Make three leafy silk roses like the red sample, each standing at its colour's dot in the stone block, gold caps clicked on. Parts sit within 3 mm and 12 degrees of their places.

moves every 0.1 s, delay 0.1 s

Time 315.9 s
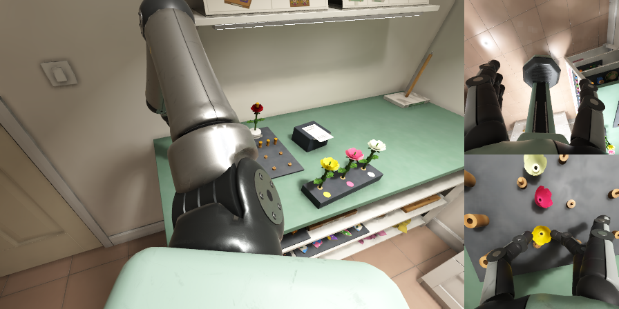C541 R467647409536593504518497402028t500476645i523589640m500522646r477592638e469521361 L389582228501600500507500600126t500576645i523426647m500426647r477426647e427497163 E414541

R502482498
R506477497501503500500i500504497r500497502
R520472493500510500500
R536471488500517500500e524478494
R547474485500525500500e532480495
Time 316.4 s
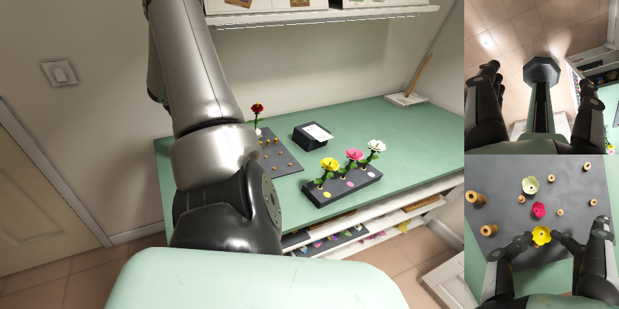C541 R473636407536593501508498400028t500476645i523589640m500522646r477588640e473514358 L389582228501600500507500600126t500576645i523426647m500426647r477426647e427497163 E414541

R552477483500531500500e537484497
R553479483499534500500e539486497
R553479483499534500500e539488495
R553479483500533500500e539488492
R554478482500531500500
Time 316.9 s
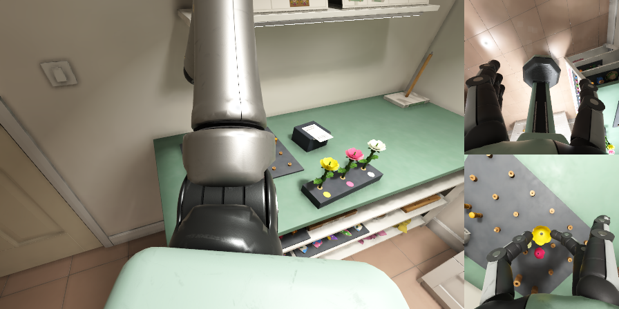C541 R500624398530593481451498413028t500476645i523589640m500522646r477587641e494504355 L389582228501600500507500600126t500576645i523426647m500426647r477426647e427497163 E414541

R555477481499526500500
R556478481499519500500
R555478481500510500500
R553478482500503499500
R543482484
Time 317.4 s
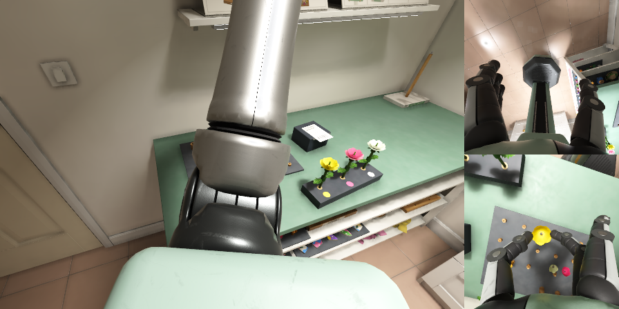C541 R529613389521594472424498435028t500476645i523589640m500522646r477587641e512496346 L388582228501600500507500600126t500576645i523426647m500426647r477426647e426497163 E414541

R533486488
R528488491e485492494
R529488491e461492500
R538484486e463495501
R548484482e483499501
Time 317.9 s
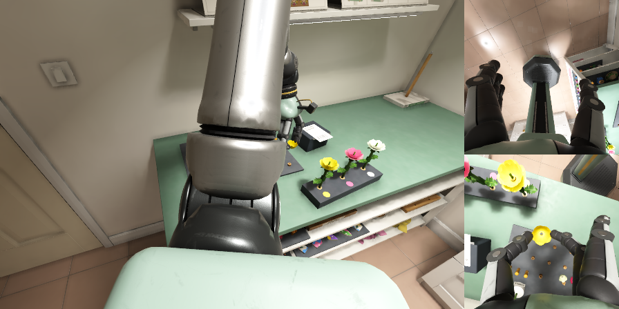C541 R547606383522593471424498435028t500476645i523589640m500522646r477587641e507491341 L388582228501600500507500600126t500576645i523426647m500426647r477426647e426497163 E414541

R549493483e503503504
R544503485e512507507
R530511490
R516513494
R507508496
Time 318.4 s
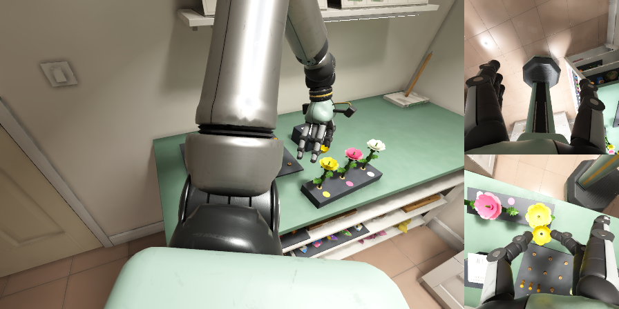C541 R567606376521593471424497435028t500476645i523589640m500522646r477587641e507492343 L388582228501600500507500600126t500576645i523426647m500426647r477426647e426497163 E414541

R503503497
hold
hold
hold
hold
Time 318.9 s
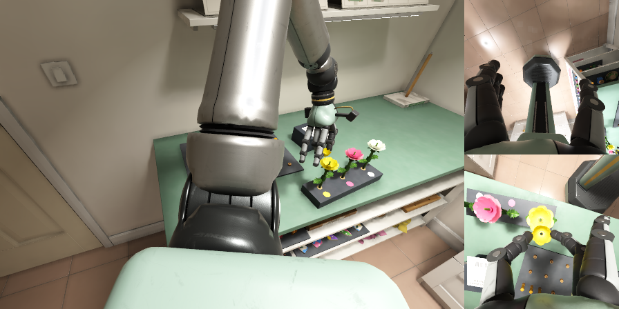C541 R568608376522593471424498435028t500476645i523589640m500522646r477587641e508493344 L388582228501600500507500600126t500576645i523426647m500426647r477426647e426497163 E414541

hold
hold
R501499499
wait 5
R505500494
R509502490
R510502489499500501500
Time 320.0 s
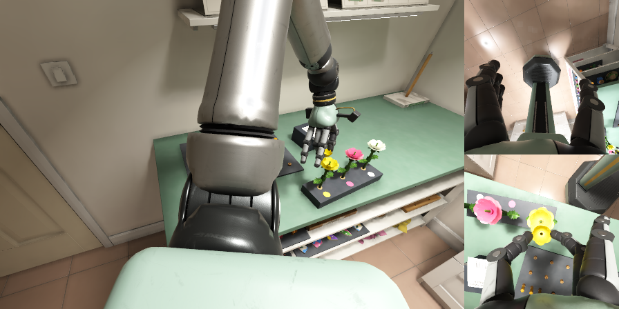C541 R570608374522593471424498435028t500476645i523589640m500522646r477587641e509493344 L388582228501600500507500600126t500576645i523426647m500426647r477426647e426497163 E414541

R510502489
R507501493
R504500496
hold
hold
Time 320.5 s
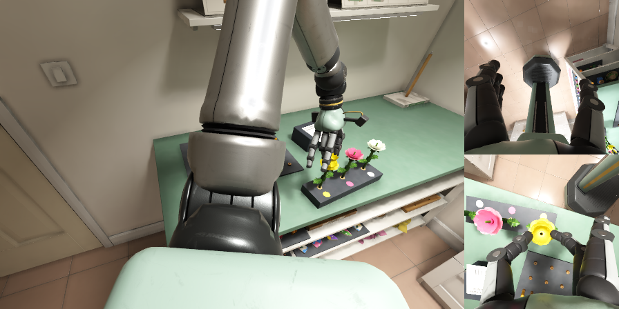C541 R573609371521593471424496435028t500476645i523589640m500522646r477587641e511494344 L388582228501600500507500600126t500576645i523426647m500426647r477426647e426497163 E414541

hold
R501500499
R501502498
R500503498
R500504499
R501505499
R501505499
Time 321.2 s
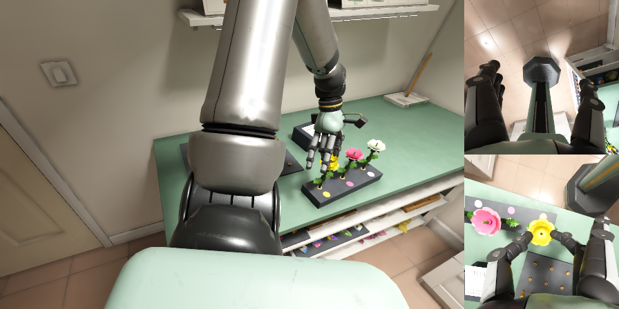C541 R573610371521593470424497435028t500476645i523589640m500522646r477587641e511494345 L388582228501600500507500600126t500576645i523426647m500426647r477426647e426497163 E414541

R501503499
hold
hold
Rt500504499i500503498m500495499
Rt500501500i500501499m500498500
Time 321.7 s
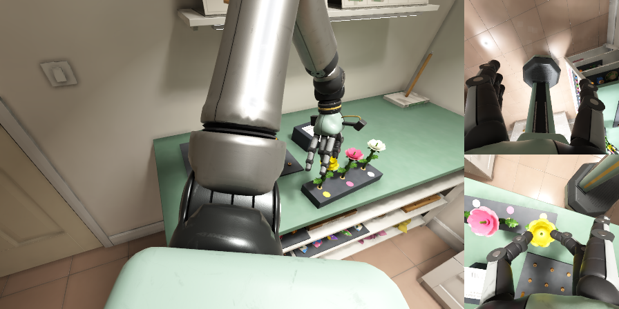C541 R573612371521593470424497435028t500476645i523589640m500522646r477587641e512495345 L388582228501600500507500600126t500576645i523426647m500426647r477426647e426497163 E414541

Rt500499500i500501500m500501500
hold
Rt500499500
Rt500499500i500499500m500501500
Rt500496500i500501500m500503500
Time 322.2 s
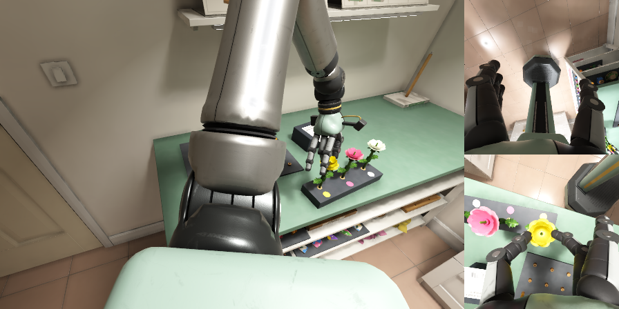C541 R573612371521593470424497435031t500475645i523589640m500524647r477587641e512495345 L388582228501600500507500600126t500576645i523426647m500426647r477426647e426497163 E414541

Rt500495500m500504500
Ri500505497r500505497
Rt500498500i500508494r500510493
Ri500508494r500511492
Rr500509492
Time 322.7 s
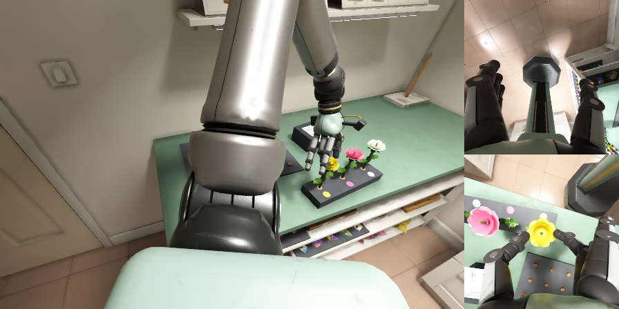C541 R573612371521593471424497435040t500470645i523594636m500528647r477592638e512495345 L388582228501600500507500600126t500576645i523426647m500426647r477426647e426497163 E414541

Ri500504496r500507495
Ri500504496
Rr500503498
R501498499i500505496
R500488499
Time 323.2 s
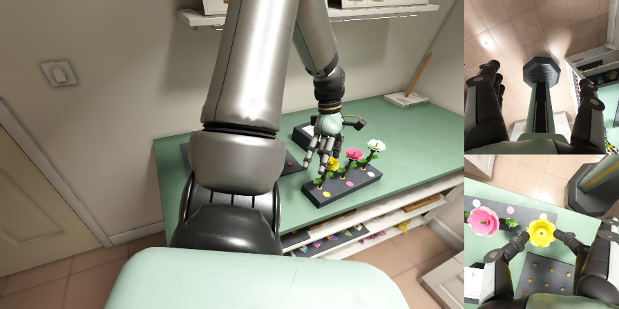C541 R573612371521593470424497435040t500470645i523597634m500528647r477603629e512495345 L388582228501600500507500600126t500576645i523426647m500426647r477426647e426497163 E414541

R496479501i500503497
R479485509i500503497
R461497517i500503497
R450509523i500503498
R448515525
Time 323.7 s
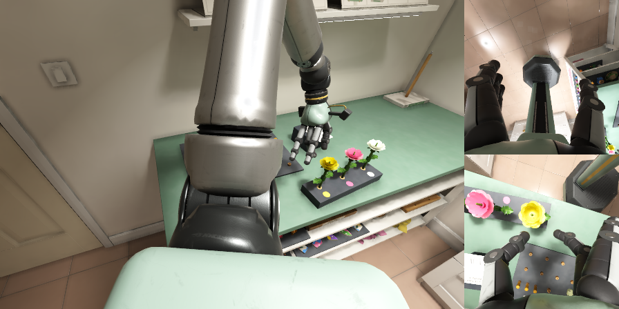C541 R561607377521593471424497435040t500470645i523599632m500528647r477603629e506492343 L388582228501600500507500600126t500576645i523426647m500426647r477426647e426497163 E414541

R447517525i500503497
R446517524500499501500i500502498
R447516524500497501500
R446517524500493501500
R445517524501484500500
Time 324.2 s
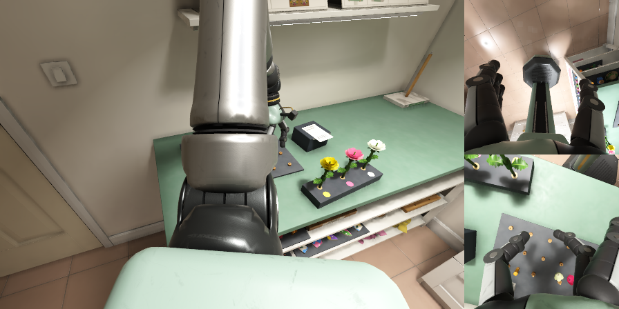C541 R531616390522593471426496432040t500470645i523602629m500528647r477603629e499496348 L388582228501600500507500600126t500576645i523426647m500426647r477426647e426497163 E414541

R445516524501476500500
R444516524501470500500
R445516523501468500500e456515504
R446516523500467501500e457517503
R446516523500469501500e460518502
